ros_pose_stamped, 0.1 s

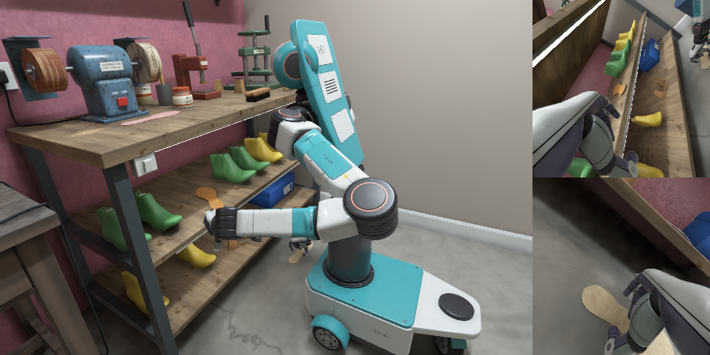R 331 -211 20, 3 2 -100, 100 -5 3, 33, tips 15 12 111, 15 84 112, 7 36 86, -9 32 78, -18 32 70. L 304 377 511, 48 3 -88, -57 77 -28, 38, tips 15 -9 115, 15 -87 116, 6 -36 87, -9 -31 78, -18 -33 70. Camera -233 876 1021, 51 -76 -41, -84 -54 -6
right_pose: {position: {x: 0.3312, y: -0.2114, z: 0.0197}, orientation: {x: 0.724, y: 0.689, z: 0.017, w: 0.002}}
right_gripper: {position: 0.0333}
right_thumb: {thumb_x: 0.0150, thumb_y: 0.0115, thumb_z: 0.1106}
right_index: {index_x: 0.0149, index_y: 0.0835, index_z: 0.1120}
right_middle: {middle_x: 0.0067, middle_y: 0.0360, middle_z: 0.0862}
right_ring: {ring_x: -0.0086, ring_y: 0.0315, ring_z: 0.0783}
right_little: {little_x: -0.0181, little_y: 0.0322, little_z: 0.0702}
left_pose: {position: {x: 0.3036, y: 0.3769, z: 0.5113}, orientation: {x: -0.329, y: 0.911, z: -0.069, w: 0.239}}
left_gripper: {position: 0.0379}
left_thumb: {thumb_x: 0.0150, thumb_y: -0.0085, thumb_z: 0.1151}
left_index: {index_x: 0.0152, index_y: -0.0865, index_z: 0.1162}
left_middle: {middle_x: 0.0060, middle_y: -0.0365, middle_z: 0.0868}
left_ring: {ring_x: -0.0086, ring_y: -0.0315, ring_z: 0.0784}
left_little: {little_x: -0.0181, little_y: -0.0325, little_z: 0.0700}

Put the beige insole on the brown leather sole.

right_pose: {position: {x: 0.3324, y: -0.2107, z: 0.0088}, orientation: {x: 0.723, y: 0.690, z: 0.002, w: 0.002}}
right_gripper: {position: 0.0332}
right_thumb: {thumb_x: 0.0146, thumb_y: 0.0114, thumb_z: 0.1110}
right_index: {index_x: 0.0150, index_y: 0.0833, index_z: 0.1115}
right_middle: {middle_x: 0.0066, middle_y: 0.0360, middle_z: 0.0863}
right_ring: {ring_x: -0.0086, ring_y: 0.0314, ring_z: 0.0777}
right_little: {little_x: -0.0175, little_y: 0.0327, little_z: 0.0706}
left_pose: {position: {x: 0.3036, y: 0.3770, z: 0.5111}, orientation: {x: -0.329, y: 0.911, z: -0.069, w: 0.239}}
left_gripper: {position: 0.0378}
left_thumb: {thumb_x: 0.0150, thumb_y: -0.0082, thumb_z: 0.1153}
left_middle: {middle_x: 0.0057, middle_y: -0.0361, middle_z: 0.0870}
left_ring: {ring_x: -0.0088, ring_y: -0.0310, ring_z: 0.0775}
left_little: {little_x: -0.0180, little_y: -0.0329, little_z: 0.0704}
